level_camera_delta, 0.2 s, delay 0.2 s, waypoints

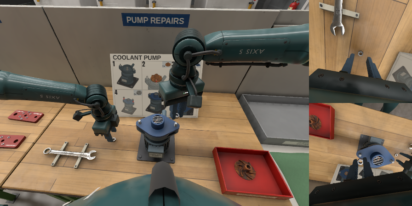R 70 322 277, 0 100 0, -94 0 -35, 16. L -177 483 303, 0 100 -1, 8 1 100, 37. Base. Head 3 45. Camera 531, 0 70 71, 100 0 0

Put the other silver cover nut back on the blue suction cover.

R501507499500500500484 L500515501500501500492 B500500500 E498496
